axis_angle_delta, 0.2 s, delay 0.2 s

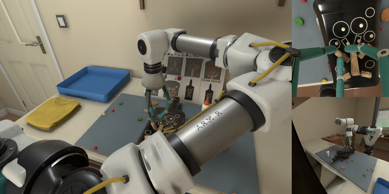R 484 -105 118, 0 0 -100, -53 -85 0, 19, tips 0 -16 199, 14 8 200, -14 8 200. Camera 5 -362 576, 71 44 -55, 48 -87 -7

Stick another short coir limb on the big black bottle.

position: 9.6 -6.3 0.5; rotation: 0.00 0.00 1.00 38.8; gripper: 2.4; thumb: 0.0 -0.3 0.0; index: 0.2 0.1 0.0; middle: -0.2 0.1 0.0
